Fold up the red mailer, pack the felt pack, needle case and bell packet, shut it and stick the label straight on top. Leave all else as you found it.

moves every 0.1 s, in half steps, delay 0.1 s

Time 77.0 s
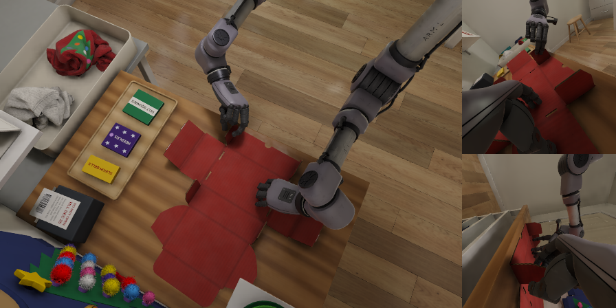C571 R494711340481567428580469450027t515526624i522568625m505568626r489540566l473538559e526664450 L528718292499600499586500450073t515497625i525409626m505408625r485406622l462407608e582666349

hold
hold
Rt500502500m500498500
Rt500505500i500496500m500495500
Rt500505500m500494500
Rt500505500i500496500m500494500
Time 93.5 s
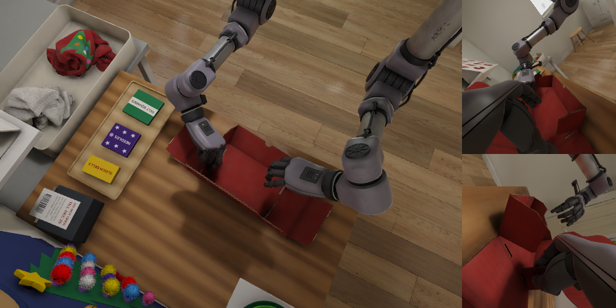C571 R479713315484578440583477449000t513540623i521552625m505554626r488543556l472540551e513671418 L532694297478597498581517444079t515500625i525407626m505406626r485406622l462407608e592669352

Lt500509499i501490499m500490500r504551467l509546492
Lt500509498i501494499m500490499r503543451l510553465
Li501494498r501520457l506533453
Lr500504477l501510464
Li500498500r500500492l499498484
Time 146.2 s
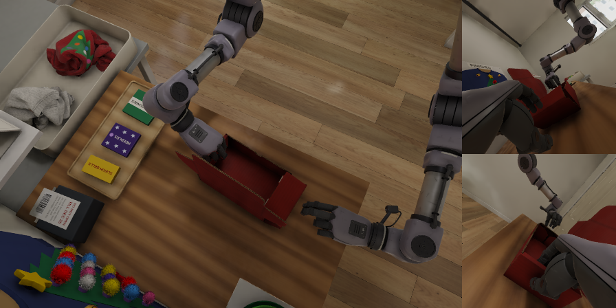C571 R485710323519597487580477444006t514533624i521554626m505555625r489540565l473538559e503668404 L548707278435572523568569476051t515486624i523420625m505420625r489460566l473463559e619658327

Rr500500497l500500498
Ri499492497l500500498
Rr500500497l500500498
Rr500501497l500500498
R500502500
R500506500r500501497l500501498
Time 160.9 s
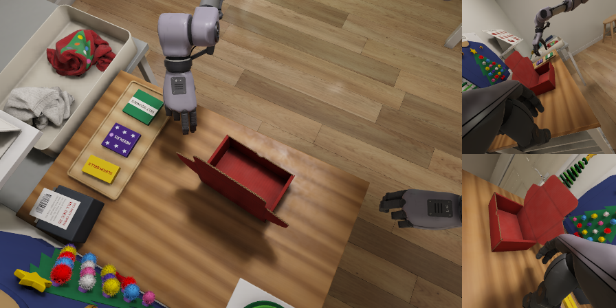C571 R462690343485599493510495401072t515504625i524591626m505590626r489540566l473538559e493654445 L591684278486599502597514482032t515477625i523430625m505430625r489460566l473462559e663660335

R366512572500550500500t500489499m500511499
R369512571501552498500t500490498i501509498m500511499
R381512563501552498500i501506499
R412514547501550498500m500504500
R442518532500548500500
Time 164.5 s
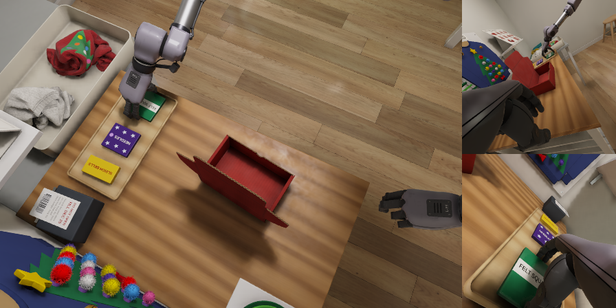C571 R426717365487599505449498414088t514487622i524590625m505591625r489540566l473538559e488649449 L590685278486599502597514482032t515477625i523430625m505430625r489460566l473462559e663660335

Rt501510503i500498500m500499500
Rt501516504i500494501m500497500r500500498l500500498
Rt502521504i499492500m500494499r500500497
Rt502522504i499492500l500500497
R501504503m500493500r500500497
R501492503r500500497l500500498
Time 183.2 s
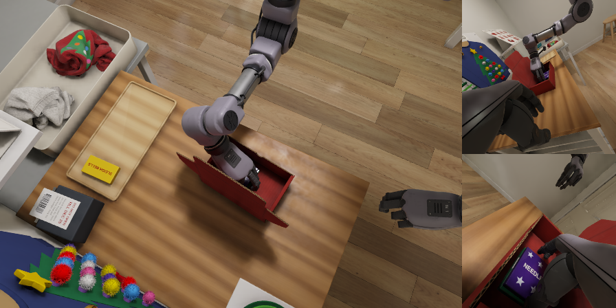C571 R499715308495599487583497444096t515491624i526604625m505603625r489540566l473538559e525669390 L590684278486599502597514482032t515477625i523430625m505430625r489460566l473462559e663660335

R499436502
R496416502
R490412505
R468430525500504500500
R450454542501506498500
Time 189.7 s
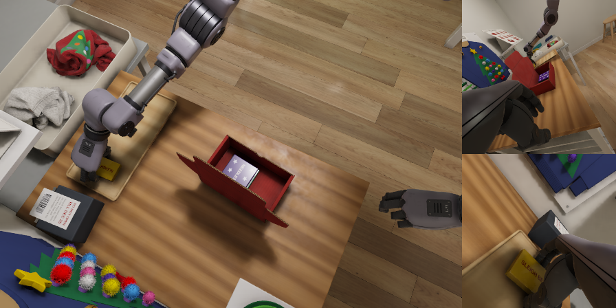C571 R398717315477597503461494408058t514505624i523577625m505578625r489540566l473538559e479650383 L590685278486599502597514482032t515477625i523430625m505430625r489460566l473462559e663660335

Rt501507500i500495500m500495500
Ri500495500m500495500
Rt502505501i500499500m500499500
Rt502511500i500497499m500498499r500500498l500500499
Rt502517499i500495498m500496498r500500497l500500497
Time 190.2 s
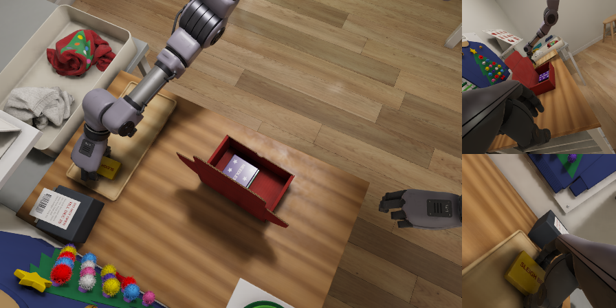C571 R398717315477597503461494408053t513505624i523573626m505573625r489540566l473538559e479650383 L590684278486599502597514482032t515477625i523430625m505430625r489460566l473462559e663660335

R502504501t502519499i500494499m500494498r500500497
R502490501i499493499r500500497
R502474501t502518499m500493498r500500497l500500498
R500456500i499491498r500500497l500500498
R498442499m500492498r500500497l500500498
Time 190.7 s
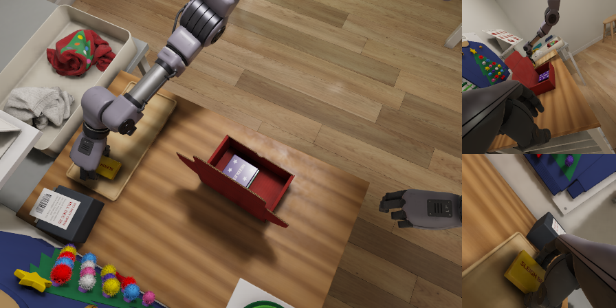C571 R399714315477597503461493408050t514508624i523573625m505573625r489540561l473538556e480651385 L590684278486599502597514482032t515477625i523430625m505430625r489460566l473462559e663660335

R498434499r500501497l500501498
R499440502
R500464500r500501498l500501498
R500488500
hold
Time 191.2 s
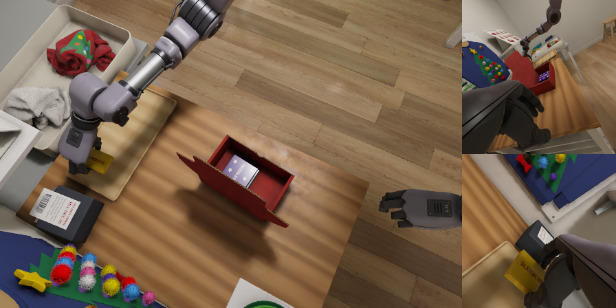C571 R398701315477597502461493408050t514508624i523572625m505573625r488541557l473539553e478652389 L590684278486599502597514482032t515477625i523430625m505430625r489460566l473462559e663660335

Rr500501499l500501498
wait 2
R527496524500494500500
R555492548500490500500
R569494564500486500500
R571490563500484500500
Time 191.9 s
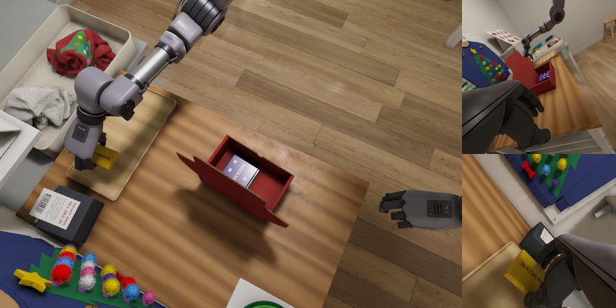C571 R404700319477597502465493407050t514508624i523572625m505573625r488542556l472540551e480655398 L590684278486599502597514482032t515477625i523430625m505430625r489460566l473462559e663660335

R589486572500480500500
R612486581501476498500
R625486582501470498500
R620486568499470497500
R615486550499470497500
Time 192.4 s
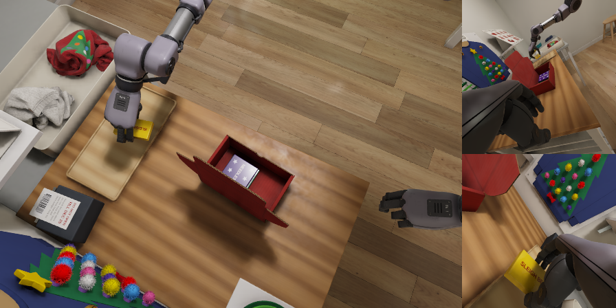C571 R429697338476597498483493402050t514508624i523572625m505573625r488542556l472540551e484655432 L590685279486599503597514482032t515477625i523430625m505430625r489460566l473462559e663660335

R612488539499470497500
R606490523501470498500
R604492510501470498500
R596496494499472497500
R590496483499470497500t500517499i500492499r500501499l500501500
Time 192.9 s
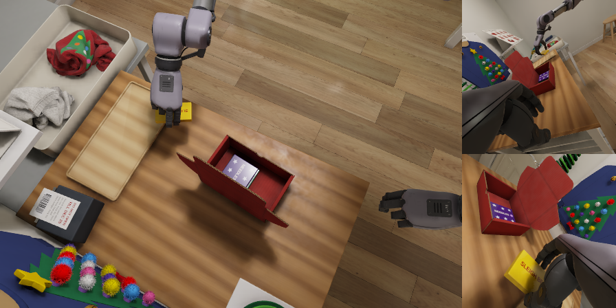C571 R457694345478597491509493401050t514508624i523572625m505573625r488542556l472540551e491651450 L590685278486599502597514482032t515477625i523430625m505430625r489460566l473462559e663660335

R583498465501460498500
R575498448500448500500
R569500427500440500500
R564500412501436498500
R565500399501434498500
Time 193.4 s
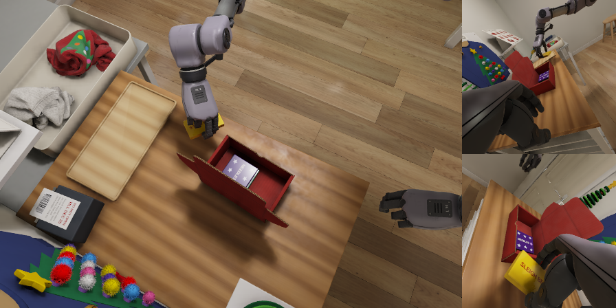C571 R478694335482597484546494411050t513508624i523572625m505573625r488543555l472541551e506664434 L590685278486599502597514482032t515477625i523430625m505430625r489460566l473462559e663660335

R567502400499438497500
R574514412499452497500
R574530426500468500500
R553550456
R525562483500496500500
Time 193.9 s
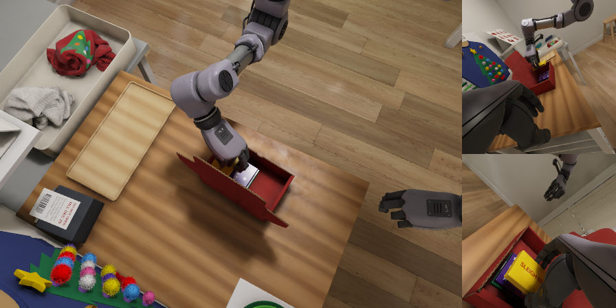C571 R496697311493597477581493442050t513508624i523572625m505573625r488543555l472541551e522670396 L590684278486599502597514482032t515477625i523430625m505430625r489460566l473462559e663660335

R503562499t503517499
R499556502
R500540500
R499526502
R497512501
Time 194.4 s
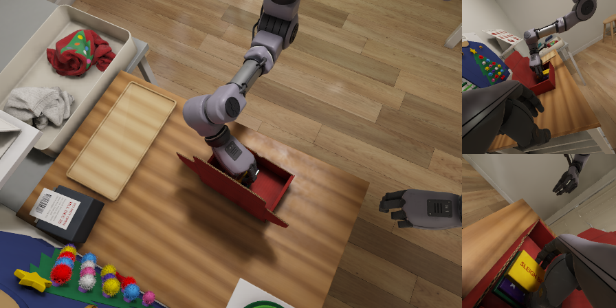C571 R499711308493597477582493444050t514508624i523572625m505573625r488543555l472541551e526670395 L590684278486599502597514482032t515477625i523430625m505430625r489460566l473462559e663660335

hold
hold
Rt500508500i500496499m500496499
Rt501500500i500499500m500499500
Rt500499500i500501500m500501500
Rt500499500
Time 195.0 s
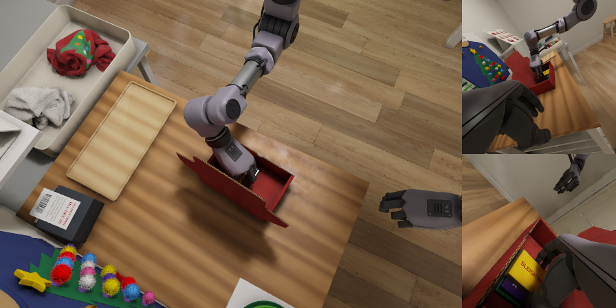C571 R499712308492597478582493443051t514508624i523574626m505574625r488543555l472541551e527670395 L590685278486599502597514482032t515477625i523430625m505430625r489460566l473462559e663660335

Rt500499500i500501500m500501500
Rt500498500
Rt500494500i500505500m500505500r500500501
Rt501490500i501512499m500513499r500498505l500498504
Rt501486500i502517499m500517499r500499505l501497505
Rt501491500i501511500m500511500r500499505l501498506
Rt501496500m500504500r500499505l500499505
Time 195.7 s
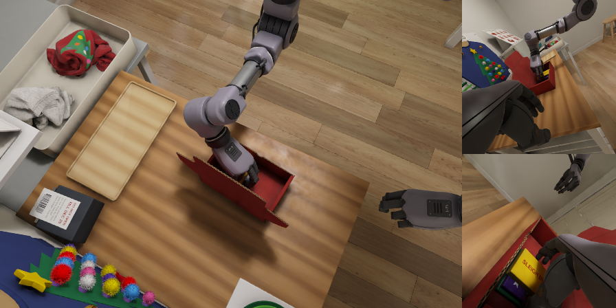C571 R499712308493597478582493444078t515496624i524589625m505590625r488542560l473538555e526670395 L590685278486599502597514482032t515477625i523430625m505430625r489460566l473462559e663660335

Rt500503500r500499505
Rt500505500r500499504l500500502
Rt500505500r500499502l500500501
Rt500504500
hold
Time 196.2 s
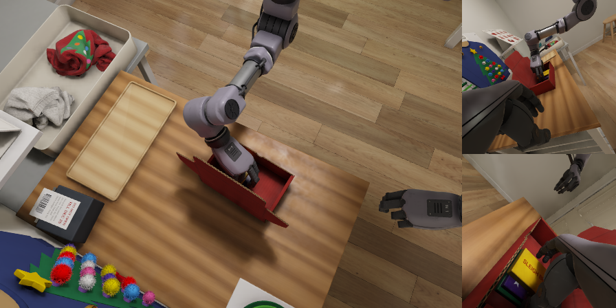C571 R499712308493597477582493444077t515499624i525591626m505591625r489540566l473538559e526670395 L590684278486599502597514482032t515477625i523430625m505430625r489460566l473462559e663660335

R500498500
hold
R500496500
R500494500t500501500
R500472500t500502500
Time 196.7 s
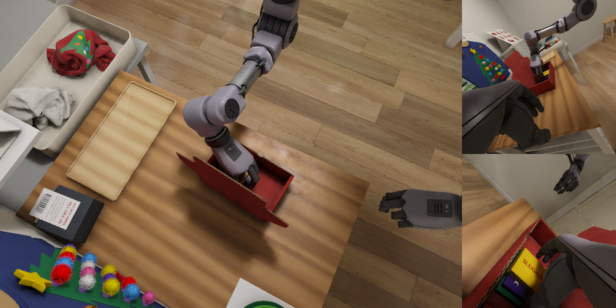C571 R499712308493597477582493444075t515501624i525591626m505591625r489540566l473538559e526670395 L590684278486599502597514482032t515477625i523430625m505430625r489460566l473462559e663660335

R499438502
R496418502502502497500
R495420504504508490500
R495434511506516483500
R501446522508520476500
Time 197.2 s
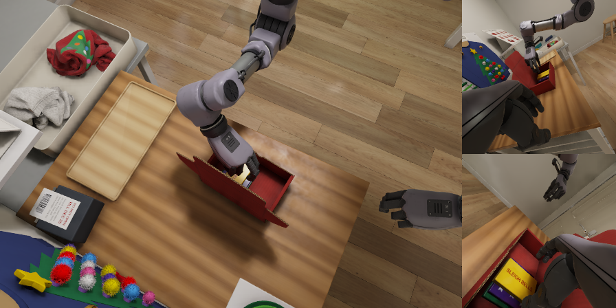C571 R499696309496598479580490440074t515503624i525591626m505591625r489540566l473538559e524669394 L590684278486599502597514482032t515477625i523430625m505430625r489460566l473462559e663660335

R505456534508522472500
R512460545509524470500
R516466557509524470500
R520472567508526472500
R522480575508524472500
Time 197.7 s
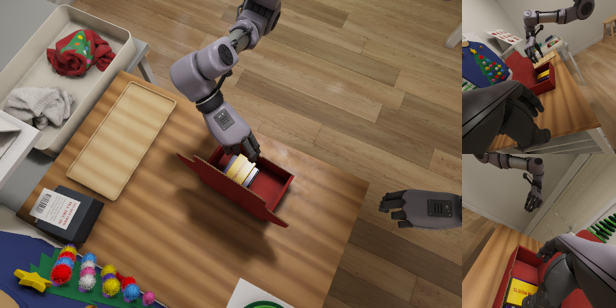C571 R502684320516597484561478424074t515503624i525591626m505591625r489540566l473538559e515670407 L590684278486599502597514482032t515477625i523430625m505430625r489460566l473462559e663660335

R527488582508524472500
R523494569508518476500
R515498537504510486500
hold
hold
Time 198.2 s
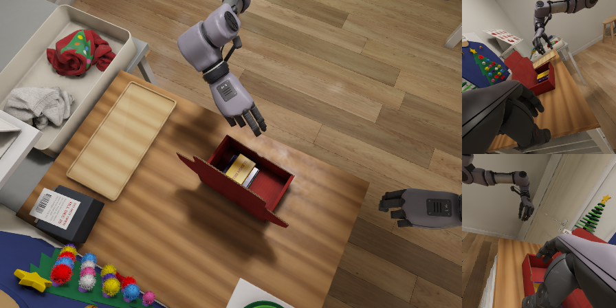C571 R508682335531594486544472415074t515503624i525591626m505591625r489540566l473538559e507664434 L590685279486599502597514482032t515477625i523430625m505430625r489460566l473462559e663660335

hold
hold
R500500500 B500498499
B500490492
B500475479
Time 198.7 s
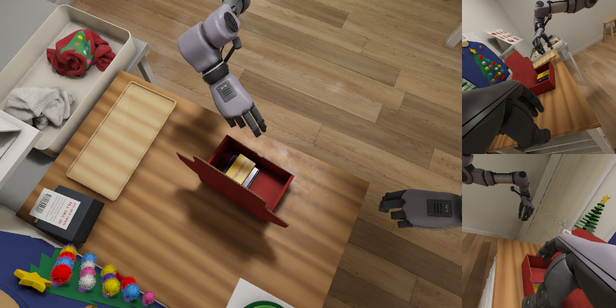C571 R508682335531594486544472415074t515503624i525591626m505591625r489540566l473538559e507664435 L590684278486599502597514482032t515477625i523430625m505430625r489460566l473462559e663660335

B499461467
B499455462
B499459466
B500473477
hold
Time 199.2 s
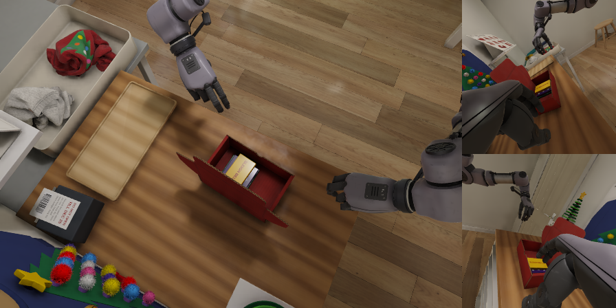C571 R484682354529594482535472410073t515503624i525591626m505591625r489540566l473538559e496664451 L560685288486599504595514472032t515477625i523430625m505430625r489460566l473462559e641660336

hold
hold
hold
hold
hold
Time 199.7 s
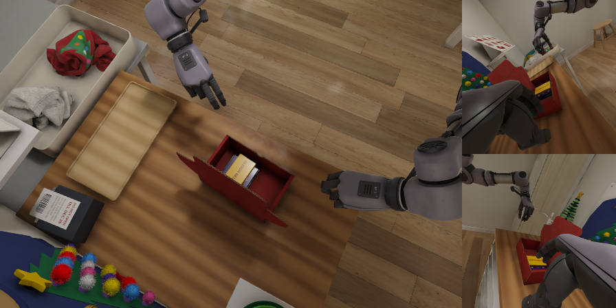C571 R484682354529594482534472410073t515503624i525591626m505591625r489540566l473538559e495664453 L559684289487599504595514471032t515477625i523430625m505430625r489460566l473462559e638660336

hold
hold
R482458465497514482500t500504500i500498500m500497500 L457518513496506518500t500496500i500502500m500503500
R464416428494528464500t500508500i499495500m500494500 L416538526490510539500t500494500i500504500m500505500
R451402413492536455500t500510500i499492500m500491500 L397546530487512548500i500504500m500505500
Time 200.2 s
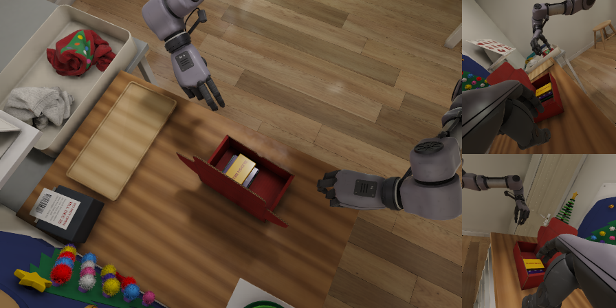C571 R483677350536591479526469409070t515505624i524590626m505590625r489540566l473538559e493664452 L554687290479598503592521468029t515475625i522431625m505432625r489460566l473462559e636661338

R461416415492536453500t500511500i499490500m500489500 L413544526487512548500t500495500i500505500m500505500
R473434418490536451500t500505500i499489500m500490500 L441540520487512548500t500495500i500505500m500505500
R476446421490536451500t500504500i500496500m500495500 L458538514488512546500t500495500i500505500m500505500
R483460426492536453500t500503500i500496500m500497500 L478534510491508530500t500495500i500505500m500505500
R489472427492538453500t500503500i500498500 L489530507t500495500i500505500m500505500
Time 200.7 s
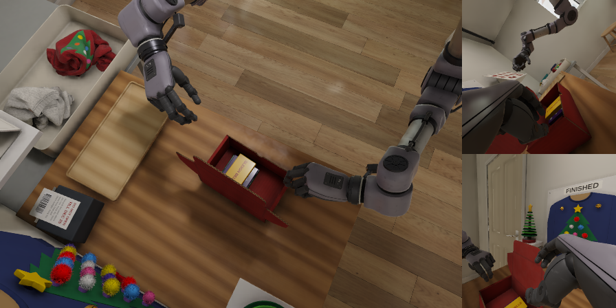C571 R474657328560568458482460410047t515515624i523578626m505577625r489540566l473538559e484665438 L534697296441581498573552455013t515467625i522438625m505440625r489460566l473462559e625668349

R493484432491538454500t500506499i500494499m500496499 L492526505t500495500i500505500m500505500
R499494433491534457500t500499500i500499500m500499500 L495524504t500495500i500505500m500505500
R511508434495522474500t500502500i500498500m500499500 L496522502t500494500i500505500m500506500
R525522429t500499501i500501501m500501501 L499518502i499505500
R543538423i500501500 L499514502t500496499i500502499m500502499
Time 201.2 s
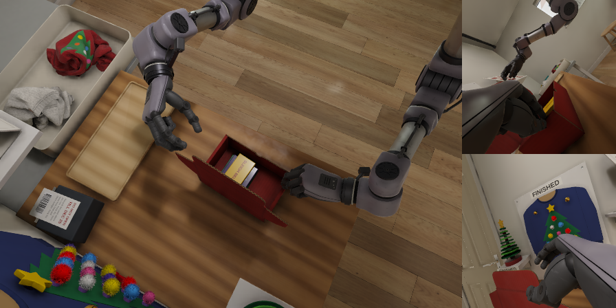C571 R474654309565544438447467422041t515519624i523574625m505574625r489540566l473538559e500670422 L532703297439579497571553455000t515459625i521445626m505447626r489460566l473462559e622668351

R550546430 Lt501492497i500504498m500503498r500499498l500500499
R539534456 Lt501493497l500500498
R515512483 Lt501495498i500506498m500505498r500499498
Lr500500498
hold
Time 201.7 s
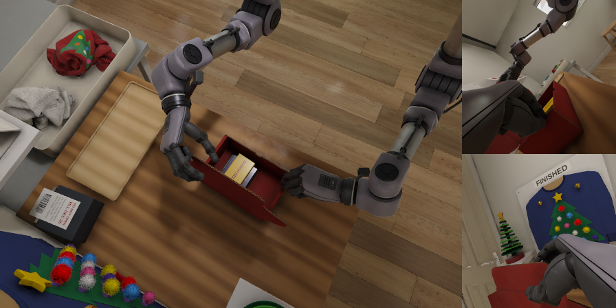C571 R482661297564544438447466422042t515519625i523575625m505575626r489540566l473538559e515669406 L532703297439579497571553454000t515457624i521445625m505447625r489459564l473462558e622669351

hold
hold
hold
R498502503
hold
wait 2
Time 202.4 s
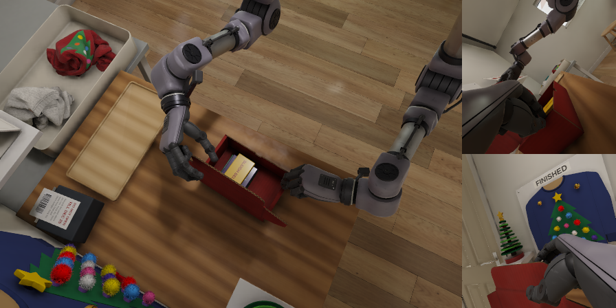C571 R481661297564544438447466422042t515519625i523575625m505575626r489540566l473538559e515669406 L532703297439579497571553454000t515457624i521445625m505447625r489460563l473462558e622669351

Rt500504500i500496500m500496500
Rt500506500i500495500m500495500
Ri500495500m500494500
Rt500505500i499495500m500494500
Rt500505500i499495500m500494500
Rt500505500i499495500m500494500
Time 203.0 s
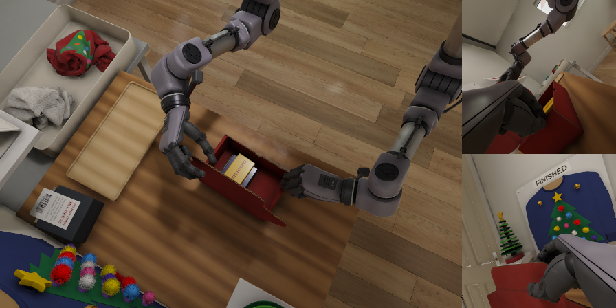C571 R481661297564544438447466422026t515526625i522568626m505567626r489540566l473538559e515669406 L532703297439579497571553454000t515457624i521445625m505447625r489460563l473462558e622669351

Rt500505500i499494500m500494500
Rt500505500i499494500m500494500
Rt500505500i499494500m500494500
Rt500505500i499494500m500494500
Rt500505500i499494500m500494500
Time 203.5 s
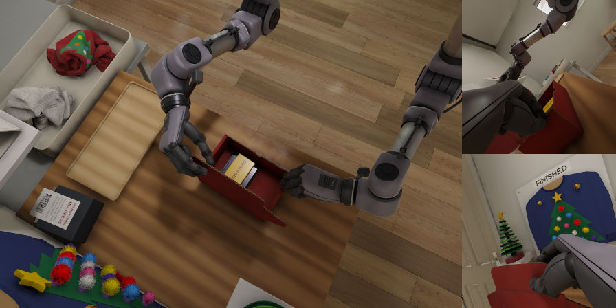C571 R481661297564544438447466422011t515533625i522560626m505558626r489540566l473538559e515669406 L532703297439579497571553454000t515457624i521445625m505447625r489460563l473462558e622669351

Rt500505500i499494500m500494500
Rt500506500i499493500m500495500
Rt500503499i500496499m500499499
Rt501511496i499493497m500496497r500500499l500500499
R502500501t502521491i499488494m500492495r500500497l500500497
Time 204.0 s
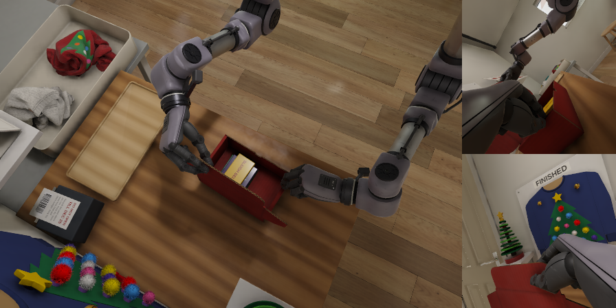C571 R481661298564544438447466422001t515536625i521554627m505551625r489540566l473538559e515669406 L532703297439579497571553454000t515457624i521445625m505447625r489460563l473462558e622669351

Rt503530486i499487493m500488493
Rm500491495r500500497
R501500503492500505500t503528487i499485493m500489494r500500497l500500498
R503500507479498511500t503527488l500500498
R504504512469498516500r500500497l500500498
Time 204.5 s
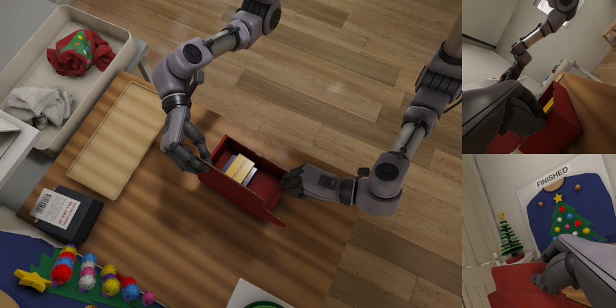C571 R482662298563544436448463423000t515539624i521554626m505549624r489540561l473538556e515669407 L532703297439579497571553454000t515457624i521445626m505447626r489460563l473462558e622669351

R508506517466498517500i499483493r500501497l500501498
R512506519466498517500
R512508519466498517500r500501498l500501498
R510510518465498518500
R509512515465496518500
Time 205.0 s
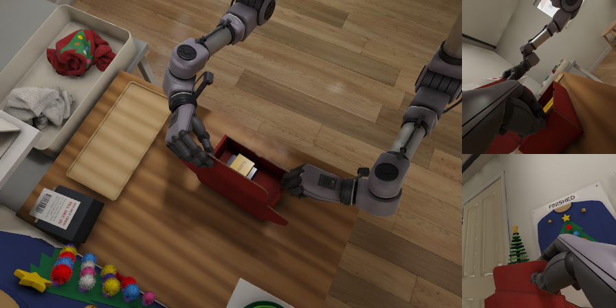C571 R484662301558533426458434438000t517540624i521555626m505549623r488541557l473539553e512670417 L532703297439579497571553454000t515457624i521445626m505447625r489460563l473462558e622669351

R509514515467496519500i498480491r500501499l500501499
R509514512467496519500
R509516512467496519500t500525489m500490495r500501499l500501499
R507518511467496519500
R507518511467498519500
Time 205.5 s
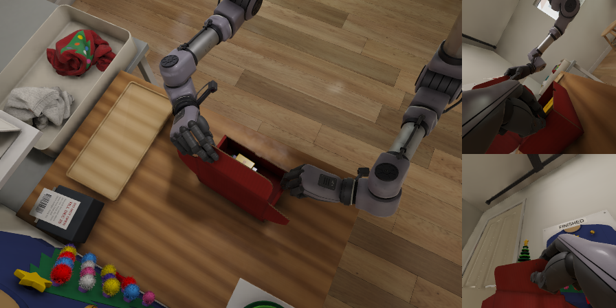C571 R486664304556520420473413459000t518541624i521557627m505549624r488542556l472540551e504670422 L532703297439579497571553454000t515457624i521445626m505447625r489460563l473462558e622668351

R506520509467496519500
R506520509467496519500t499523489i498478490m500489493r500501500
R506520509467496519500
R506522509466496521500
R505522508467494522500t498522490m500488493
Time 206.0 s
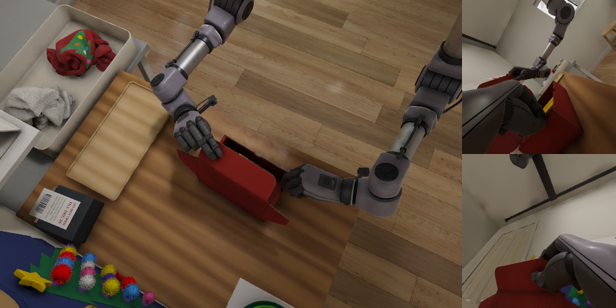C571 R487666306555506417490401487000t517542624i521557627m505549624r488543556l472540551e497669417 L532703297439579497571553454000t515457624i521445626m505447625r489460563l473462558e622669351

R504522505467494522500
R504522505469494523500
R504522505470494522500
R502524504470494522500
R502526501469492523500
